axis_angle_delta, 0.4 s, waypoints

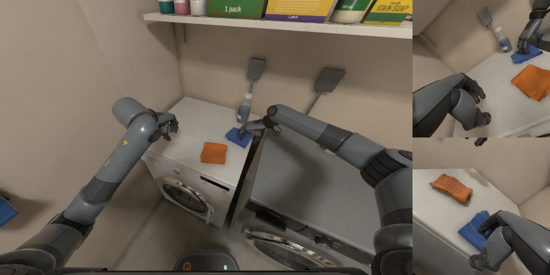R 649 -229 870, 2 3 -100, 44 90 3, 52, tips 17 13 124, 27 81 124, 6 81 125, -16 81 121. L 545 148 1011, 9 -3 -100, -95 30 -9, 31, tips 17 -23 124, 26 -71 125, 6 -71 125, -15 -71 121. Base. Head 0 46. Camera 131 0 1416, 70 0 -72, 0 -100 0

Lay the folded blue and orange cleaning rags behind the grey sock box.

right position: -0.1 -0.3 -0.1; rotation: 0.90 -0.42 -0.07 2.4; gripper: 5.2; thumb: 0.0 0.0 0.0; index: 0.0 0.0 0.0; middle: 0.0 0.0 0.0; ring: 0.0 0.0 0.0
left position: 0.0 0.0 0.0; thumb: 0.0 0.0 0.0; index: 0.0 0.1 0.0; middle: 0.0 -0.1 0.0; ring: 0.0 0.0 0.0
base: 0.0 0.0 0.0
